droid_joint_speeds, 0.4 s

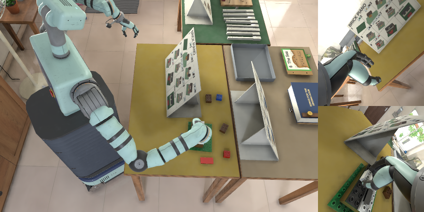R joints 12 57 10 87 114 -94 -27, 446 -452 854, 1 1 -100, 63 78 1, 27, tips 14 20 105, 17 59 106, 3 60 105. L joints 55 79 -47 128 86 -66 50, 447 201 959, 0 0 -100, -82 57 0, 39, tips 12 -13 104, 18 -65 105, 3 -65 105. Torso joints 238. Base. Camera -3 -830 2014, 27 44 -86, 85 -53 0

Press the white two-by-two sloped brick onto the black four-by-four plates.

[0.01, -0.02, -0.01, 0.00, -0.02, 0.01, 0.00, 0.85, 0.000, 0.000, 0.000, 0.000, 0.000, 0.000, 0.000, 0.000, 0.000, 0.00, 0.00, 0.00, -0.01, 0.00, 0.00, 0.00, 0.51, 0.000, 0.000, 0.000, 0.000, 0.000, 0.000, 0.000, 0.000, 0.000, 0.000, 0.000, 0.000, 0.000]
